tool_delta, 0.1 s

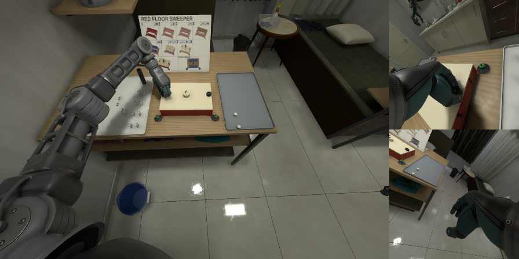R 498 368 -10, 0 100 0, 20 0 98, 36, tips 15 21 124, 24 72 126, 6 72 125, -10 41 66. L -169 529 514, 0 100 1, -73 0 68, 23, tips 20 -27 124, 23 -66 125, 6 -65 125, -10 -43 56. Base. Head 29 61. Camera 1444, 0 88 48, 100 0 0

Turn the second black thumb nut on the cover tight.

R500500500500500500501t500499500i500500500m500501500r500500500 L501500500500500500512t497507500i500492500m500492500r500502504 B500500500
